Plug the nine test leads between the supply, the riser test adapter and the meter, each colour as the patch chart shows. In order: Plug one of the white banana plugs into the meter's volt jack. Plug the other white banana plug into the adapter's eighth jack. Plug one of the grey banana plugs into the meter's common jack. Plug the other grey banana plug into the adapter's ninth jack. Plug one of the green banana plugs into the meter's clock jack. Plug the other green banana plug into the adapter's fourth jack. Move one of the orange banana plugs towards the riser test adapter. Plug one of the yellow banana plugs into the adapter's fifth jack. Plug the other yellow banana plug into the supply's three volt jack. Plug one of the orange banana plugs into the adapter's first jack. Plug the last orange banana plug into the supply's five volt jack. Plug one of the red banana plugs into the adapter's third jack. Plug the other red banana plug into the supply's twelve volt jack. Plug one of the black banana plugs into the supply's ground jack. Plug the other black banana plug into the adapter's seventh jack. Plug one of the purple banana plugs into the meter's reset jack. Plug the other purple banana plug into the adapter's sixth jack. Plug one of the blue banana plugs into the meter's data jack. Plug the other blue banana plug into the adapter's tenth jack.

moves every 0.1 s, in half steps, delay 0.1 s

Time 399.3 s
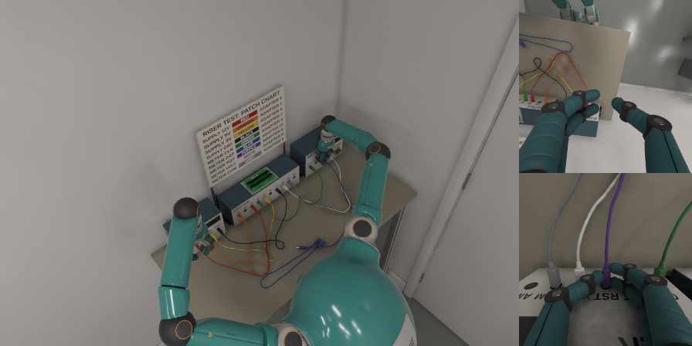C547 R551844579497600503425500434007t500489645i512513646m488512646e590773513 L432767410495600505430500429016t500517645i512484646m488483647e427742340

R504472493t500498500i500503500m500503500 L541500468498484499500e510490472
R510448480i500502500 L533500474500488500500
R512442453500496500500t500498500i500501500 L519498485
R502454428500492500500t500497500 L506500495
R479472415500486500500t500497500 L500500500
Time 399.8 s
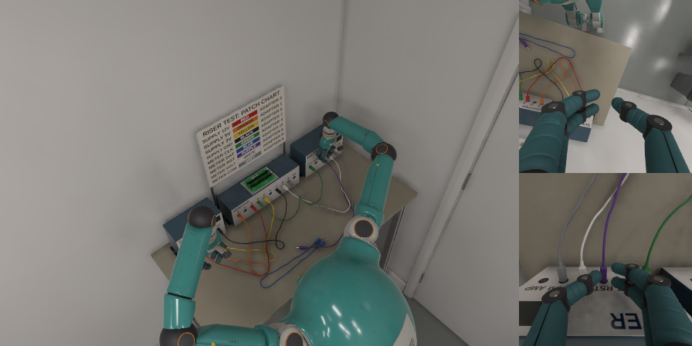C547 R552834571497600504426500432013t500485645i512516646m488516646e600772508 L440767404494600505438500422016t500517645i512484646m488483647e429741335

R456490410498482499500m500501500
R443500408498480499500
R442502408498478499500
R443500408498478499500
R444500406498480499500
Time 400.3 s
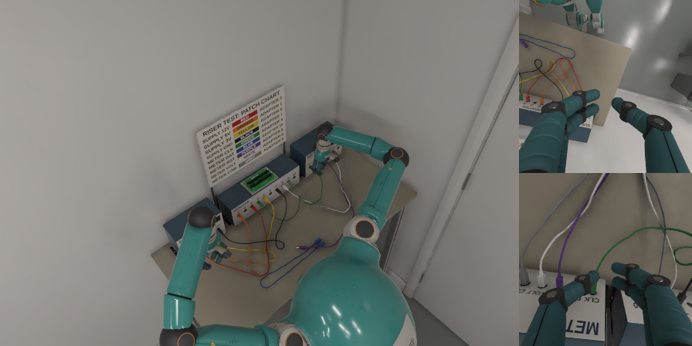C547 R539832547497600504440501420016t500483645i512516646m488516646e605773506 L440767404494600504438500422016t500517645i512484646m488483647e429741335

R444502406498480499500t500499500
R442502408498480499500
R442500408498478499500
R442500408498478501500
R443500408498480501500
